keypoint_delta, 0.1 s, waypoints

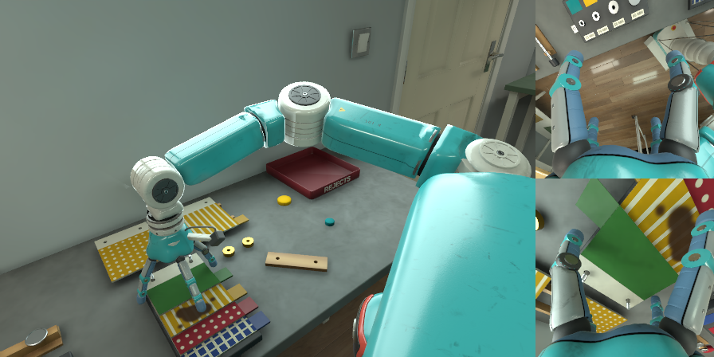R -188 486 472, 0 100 -1, -80 -1 -60, 126, tips 0 -73 123, 96 0 108, 0 73 123, -95 0 110. L -304 199 90, 0 100 0, 48 0 88, 126, tips 0 73 123, 73 0 123, 0 -73 123, -73 0 123. Base. Camera 519, -2 50 87, 100 4 0

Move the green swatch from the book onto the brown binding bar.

R500500500480499485519499515t500513500i500500500m500488500r498500498 L500500500501501501501501501 B500500500
